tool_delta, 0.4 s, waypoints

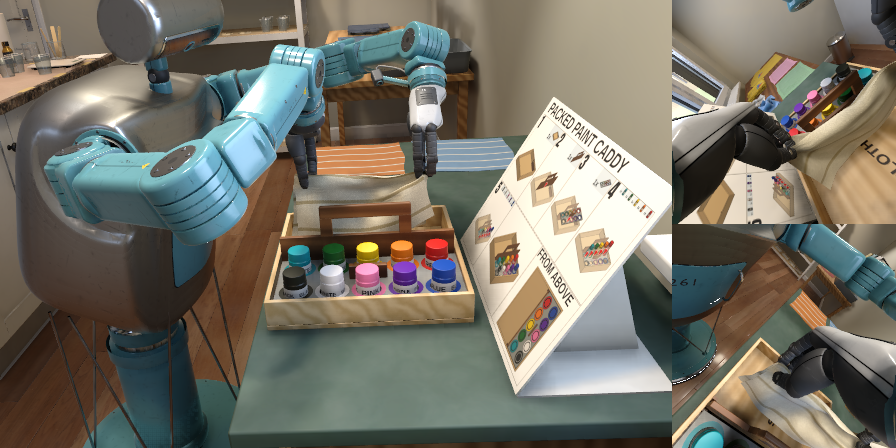R -79 359 944, 0 100 -9, 3 9 100, 0, tips 17 44 121, 22 59 125, 4 56 125. L 122 351 940, 0 100 -8, 3 8 100, 0, tips 18 -43 123, 23 -55 126, 4 -51 123. Base. Camera 518, -3 42 90, 100 7 0

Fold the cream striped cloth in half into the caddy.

R501490516521500500500t501519491i498482493m500492496 L499490517521500500500t501476488i497520491m500504497 B500500500
